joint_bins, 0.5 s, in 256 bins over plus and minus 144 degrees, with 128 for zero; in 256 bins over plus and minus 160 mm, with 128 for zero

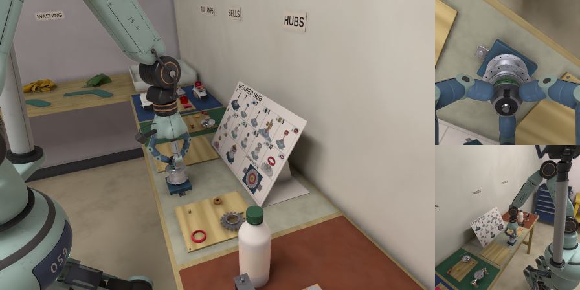R joints -36 14 128 -14 29 -65, 281 216 80, 0 0 -100, -38 92 0, 29, tips 0 -23 133, 19 11 133, -20 11 133. Torso joints 146. Base. Camera 426 -438 490, -3 87 -48, 100 0 -6

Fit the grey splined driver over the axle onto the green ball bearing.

128 128 128 128 128 128 25 128 128 128 128 128 128 128 128 128 128 128 128 128
